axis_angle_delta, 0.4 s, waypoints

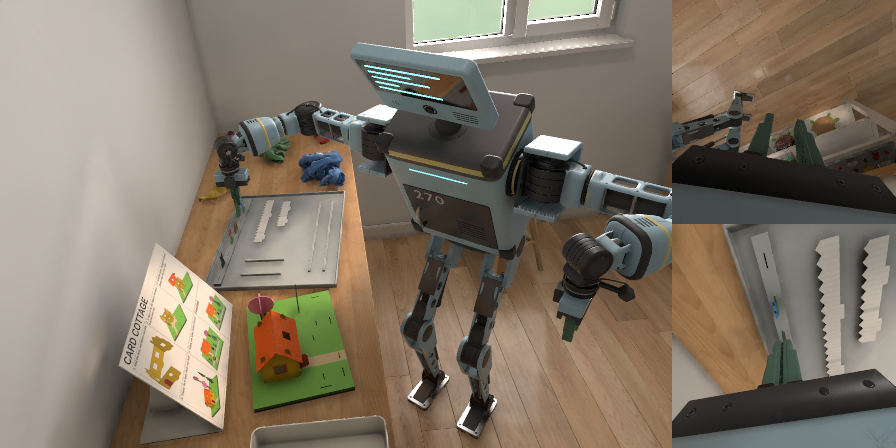R 247 -748 89, 3 2 -100, -55 84 0, 1. L 331 417 152, 0 0 -100, 100 0 0, 30. Base. Camera 1228 553 1036, -62 -54 -57, -60 79 -10

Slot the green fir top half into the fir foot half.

right position: 1.6 6.0 4.2; rotation: 0.00 0.00 1.00 9.7; gripper: 0.0
left position: 0.0 0.0 0.0
base: 0.0 0.0 0.0
